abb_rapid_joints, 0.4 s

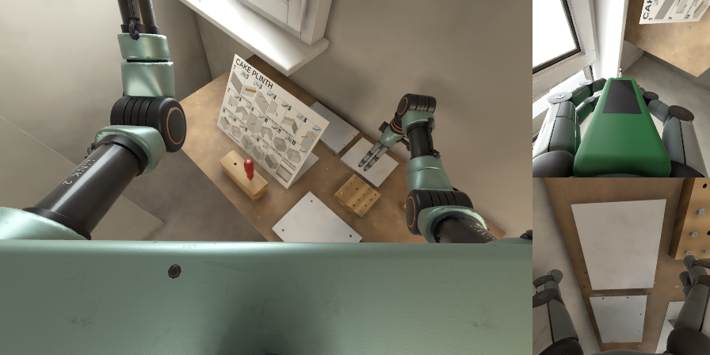R joints 28 20 60 17 -90 -145, 553 -409 78, 0 0 -100, -70 71 0, 126, tips 0 -89 136, 12 87 138, -12 88 138. L joints 61 -5 83 -4 -101 -31, 738 195 532, 68 -2 -73, -61 53 -59, 35, tips 0 26 145, 12 -26 146, -12 -26 146. Torso joints 806. Base. Camera 117 0 785, 42 0 -91, 1 -100 0
T_ROB_R: MoveAbsJ [28.4,19.8,59.8,17.4,-89.5,-144.7], vmax, fine, tool0;
T_ROB_R: g_MoveTo 126.1;
T_ROB_R: Set_thumb [0.0,-88.8,136.4];
T_ROB_R: Set_index [11.5,87.4,138.1];
T_ROB_R: Set_middle [-11.5,87.8,137.6];
T_ROB_L: MoveAbsJ [61.0,-5.4,83.2,-4.0,-100.8,-30.9], vmax, fine, tool0;
T_ROB_L: g_MoveTo 34.9;
T_ROB_L: Set_thumb [0.0,25.8,144.7];
T_ROB_L: Set_index [11.5,-26.5,146.0];
T_ROB_L: Set_middle [-11.5,-25.9,145.8];
Set_torso [806.4];
Set_base [0.0,0.0,0.0];

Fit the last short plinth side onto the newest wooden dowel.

T_ROB_R: MoveAbsJ [28.8,19.4,57.1,17.0,-87.3,-145.2], vmax, fine, tool0;
T_ROB_R: Set_thumb [0.0,-89.3,136.8];
T_ROB_R: Set_index [11.5,87.7,137.7];
T_ROB_R: Set_middle [-11.5,87.9,137.5];
T_ROB_L: MoveAbsJ [61.1,-5.5,83.2,-4.0,-100.9,-30.9], vmax, fine, tool0;
T_ROB_L: g_MoveTo 20.3;
T_ROB_L: Set_thumb [0.0,-16.3,121.6];
T_ROB_L: Set_index [11.5,5.4,133.9];
T_ROB_L: Set_middle [-11.5,11.1,126.9];
Set_base [-0.1,0.0,0.0];
